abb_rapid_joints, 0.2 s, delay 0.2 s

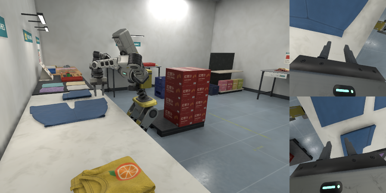R joints 135 60 -105 127 -67 100 -25, 326 -241 1030, 11 -12 -99, 99 1 11, 42. L joints 136 49 -126 115 -64 81 -36, 385 219 975, 0 0 -100, -100 -1 0, 42. Torso joints 327. Base. Camera 617 1418 1295, -43 -86 -27, -90 44 1
T_ROB_R: MoveAbsJ [134.6,59.8,-104.9,127.4,-67.1,99.8,-24.9], vmax, fine, tool0;
T_ROB_R: g_MoveTo 42.0;
T_ROB_L: MoveAbsJ [135.9,49.5,-125.7,114.7,-63.8,80.9,-35.6], vmax, fine, tool0;
T_ROB_L: g_MoveTo 42.1;
Set_torso [327.4];
Set_base [0.0,0.0,0.0];

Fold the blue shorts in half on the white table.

T_ROB_R: MoveAbsJ [127.8,69.2,-106.0,131.2,-68.3,89.9,-28.3], vmax, fine, tool0;
T_ROB_L: MoveAbsJ [129.8,51.6,-124.4,118.2,-69.9,78.2,-32.1], vmax, fine, tool0;
Set_base [0.1,0.0,0.0];
